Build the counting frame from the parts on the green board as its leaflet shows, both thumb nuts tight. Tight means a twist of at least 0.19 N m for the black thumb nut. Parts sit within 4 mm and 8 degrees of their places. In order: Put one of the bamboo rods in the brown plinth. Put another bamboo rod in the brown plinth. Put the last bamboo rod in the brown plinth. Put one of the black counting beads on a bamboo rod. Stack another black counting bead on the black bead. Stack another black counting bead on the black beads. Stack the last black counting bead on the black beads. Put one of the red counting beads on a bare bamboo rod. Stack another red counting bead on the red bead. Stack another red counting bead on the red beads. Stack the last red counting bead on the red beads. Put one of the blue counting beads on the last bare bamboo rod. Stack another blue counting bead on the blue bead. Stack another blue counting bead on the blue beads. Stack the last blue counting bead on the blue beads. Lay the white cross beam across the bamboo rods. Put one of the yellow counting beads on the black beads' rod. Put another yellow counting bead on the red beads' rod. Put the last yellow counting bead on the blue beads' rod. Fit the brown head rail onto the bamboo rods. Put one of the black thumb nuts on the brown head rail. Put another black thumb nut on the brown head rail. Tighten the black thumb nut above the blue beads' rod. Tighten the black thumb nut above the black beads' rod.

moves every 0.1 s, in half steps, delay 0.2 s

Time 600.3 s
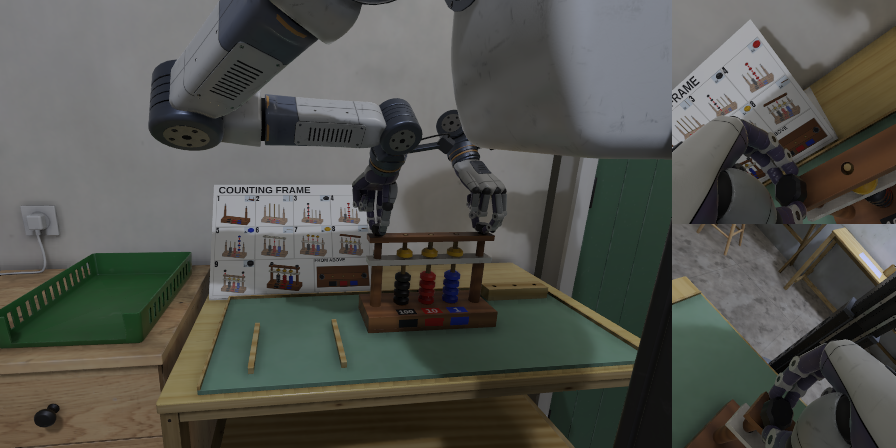C515 R580549437500600500528500404021t515528624i524564625m506564625r490540564l479539558e636477427 L524549430499600499511500401021t515473624i524436625m506436625r490460564l479461558e449495382

R500500500501610502500l500500498e589504464 L499500498499604498500l500500498e463434478
R500500500501598502500r500500497l500500498 L499500498501592497500r499500497l500500498
R500500500498588501500 L499500498501582497500e494434514
R500500500500578500500r500501497l500501498 L499500498499574498500t502469488r500499497l500499498
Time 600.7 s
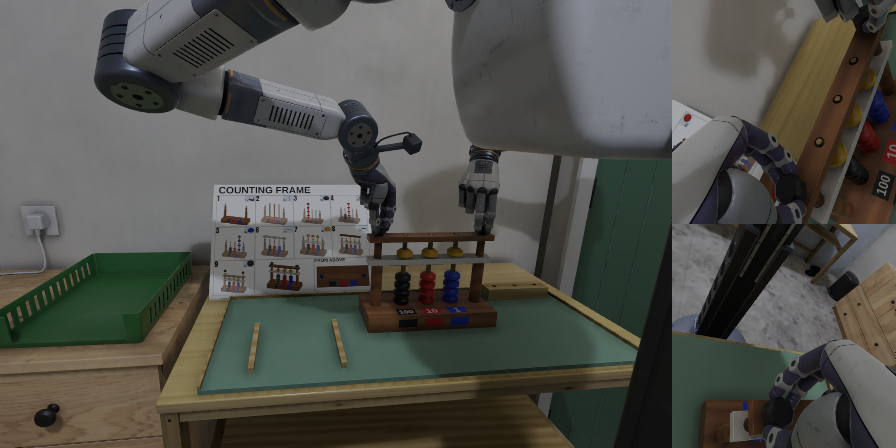C515 R580549437501600501452501412020t515528624i525563625m505564625r490540560l479539555e653480421 L524549429499600499443499418021t516472624i523436625m506436625r491460561l479461555e438482374

R500500500500574500500e557494466 L498500501499568498500
R500500500501574502500 L498500501500568500500
R500500500501574502500r499501499l500501499e549484468 L499500503500568500500r500499498l500499498e515506522
R500500500500574500500 L501500502500568500500e515538513
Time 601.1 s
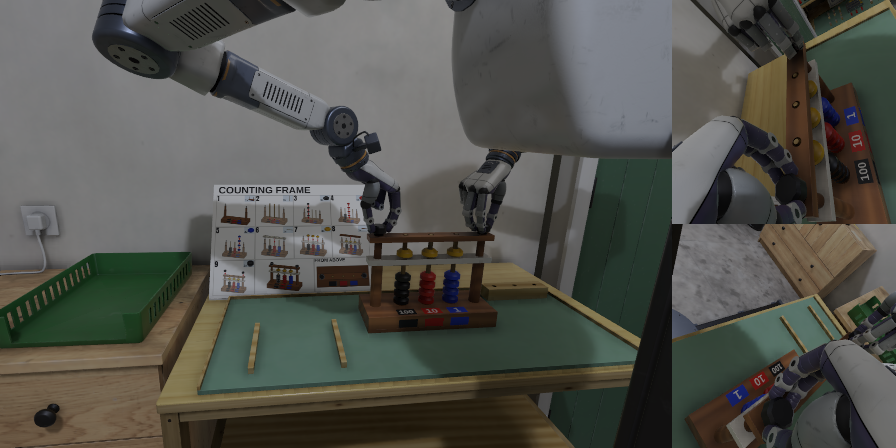C515 R580549437501600500414501450020t515528624i525563625m505564625r491541557l479540552e665479414 L524549429500600500410500456021t516472624i523436625m506436625r490459558l479460553e437471378

R500500500500574500500 L500500500499570498500
R500500500500574500500r500501499l500501499 L500500500499572498500r499499499l500499500
R500500500500574500500e526502476 L501500502500572500500
R500500500500574500500e523534469 L501500502500570500500
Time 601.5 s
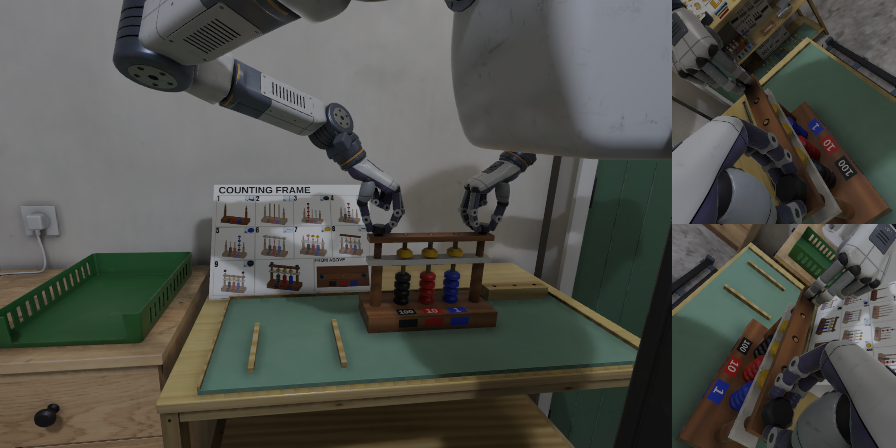C515 R580549437500600500400500505020t514528624i525563625m505564625r490542557l478541551e676475408 L524549429500600500400500508021t516472624i523436625m506436625r490458556l478458551e442476383

R500500500500576500500e517564463 L500498500500570500500
R501500502502578499500e508572465 L500498500500574500500
R503500501502578499500 L500500500500576500500
R504498503502576499500t508531487 L499500498500574500500
